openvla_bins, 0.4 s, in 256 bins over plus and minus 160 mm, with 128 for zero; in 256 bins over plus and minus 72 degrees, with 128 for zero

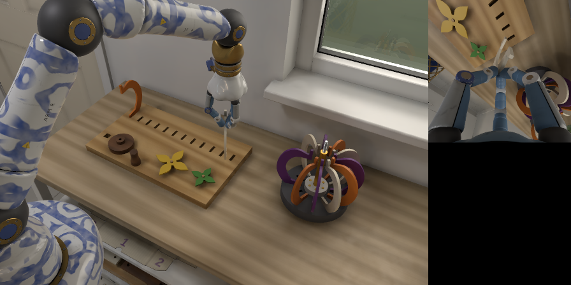R 31 -50 978, 0 74 67, 100 5 -6, 1, tips 0 -11 146, 5 5 145, -5 5 144. Base. Camera 816, -2 -73 -68

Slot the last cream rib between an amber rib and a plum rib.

179 158 91 130 176 174 25 128 128 128 128 128 128 128 128 128 128 128 128
